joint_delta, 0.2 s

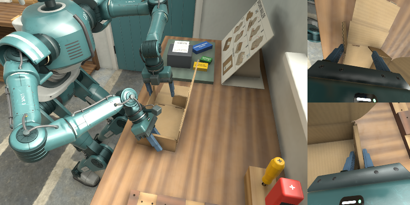R joints 72 50 -86 114 38 -79 61, 524 -224 773, 59 -15 -79, 7 -97 23, 25. L joints 96 14 -99 95 -95 82 -3, 458 -1 813, 18 2 -98, 98 9 18, 84. Torso joints 255. Base. Camera 688 -669 1430, -27 67 -69, 94 34 -4

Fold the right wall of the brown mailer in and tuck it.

R479501486493460527517499 L500497501493502501495500 T499 B500500500
